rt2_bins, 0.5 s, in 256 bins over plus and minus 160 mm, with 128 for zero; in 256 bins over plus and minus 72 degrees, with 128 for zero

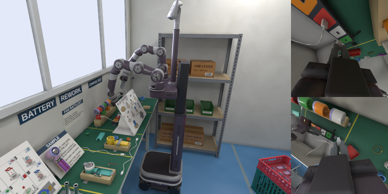R 475 -108 245, 16 42 -89, 55 -79 -27, 11. L 421 98 91, -26 -43 -87, 69 -71 15, 15. Base. Camera -113 1504 744, 19 -92 -33, -98 -21 2

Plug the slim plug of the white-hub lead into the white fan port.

0 142 165 42 112 115 85 254 126 134 120 142 126 72 255 128 128 128
